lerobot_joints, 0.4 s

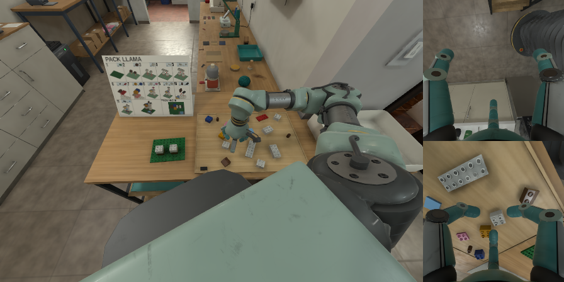R joints 60 62 -74 131 -145 111 132, 354 -280 903, 1 -1 -100, 18 98 -1, 51, tips 0 -34 135, 29 17 135, -29 17 135. L joints 17 110 1 121 -104 117 -99, 291 449 1167, 0 0 -100, 0 -100 0, 142, tips 0 82 147, 71 -41 147, -71 -41 147. Torso joints 416. Base. Head -27 56. Camera 87 -31 1439, 50 -25 -83, -45 -89 0
{"right_j1.pos": 59.5, "right_j2.pos": 61.5, "right_j3.pos": -74.4, "right_j4.pos": 131.0, "right_j5.pos": -144.8, "right_j6.pos": 110.7, "right_j7.pos": 131.9, "right_grip.pos": 36, "right_thumb_x.pos": 0.0, "right_thumb_y.pos": -33.9, "right_thumb_z.pos": 134.7, "right_index_x.pos": 29.4, "right_index_y.pos": 16.5, "right_index_z.pos": 135.1, "right_middle_x.pos": -29.0, "right_middle_y.pos": 16.9, "right_middle_z.pos": 134.6, "left_j1.pos": 16.5, "left_j2.pos": 109.6, "left_j3.pos": 0.7, "left_j4.pos": 121.1, "left_j5.pos": -103.5, "left_j6.pos": 116.6, "left_j7.pos": -99.4, "left_grip.pos": 100, "left_thumb_x.pos": 0.0, "left_thumb_y.pos": 82.0, "left_thumb_z.pos": 146.6, "left_index_x.pos": 71.1, "left_index_y.pos": -41.0, "left_index_z.pos": 146.5, "left_middle_x.pos": -71.1, "left_middle_y.pos": -41.0, "left_middle_z.pos": 146.5, "t1.pos": 416.4, "forward.pos": 0.0, "left.pos": 0.0, "turn_left.pos": 0.0, "pan.pos": -26.8, "tilt.pos": 56.0}

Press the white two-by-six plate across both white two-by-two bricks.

{"right_j1.pos": 48.4, "right_j2.pos": 71.4, "right_j3.pos": -65.2, "right_j4.pos": 131.9, "right_j5.pos": -142.8, "right_j6.pos": 105.4, "right_j7.pos": 158.4, "right_grip.pos": 36, "right_thumb_x.pos": 0.0, "right_thumb_y.pos": -33.8, "right_thumb_z.pos": 134.7, "right_index_x.pos": 29.5, "right_index_y.pos": 16.7, "right_index_z.pos": 135.2, "right_middle_x.pos": -29.3, "right_middle_y.pos": 16.6, "right_middle_z.pos": 134.7, "left_j1.pos": 16.4, "left_j2.pos": 109.6, "left_j3.pos": 0.8, "left_j4.pos": 121.1, "left_j5.pos": -103.5, "left_j6.pos": 116.5, "left_j7.pos": -99.4, "left_grip.pos": 100, "left_thumb_x.pos": 0.0, "left_thumb_y.pos": 82.0, "left_thumb_z.pos": 146.6, "left_index_x.pos": 71.1, "left_index_y.pos": -41.0, "left_index_z.pos": 146.5, "left_middle_x.pos": -71.1, "left_middle_y.pos": -41.0, "left_middle_z.pos": 146.5, "t1.pos": 416.4, "forward.pos": 0.1, "left.pos": 0.2, "turn_left.pos": 0.0, "pan.pos": -26.8, "tilt.pos": 56.0}
